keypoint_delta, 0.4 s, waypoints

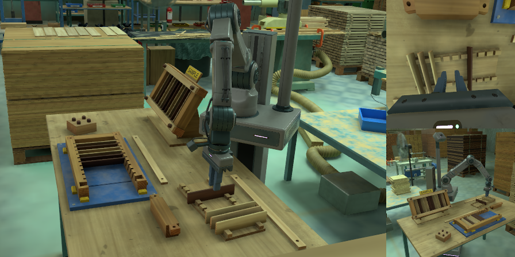R 94 645 1234, -3 100 7, -43 -8 90, 20. Base. Camera 754, 1 35 94, 100 -4 0

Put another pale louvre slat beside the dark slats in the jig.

R547525476508499485507504485 B500500500
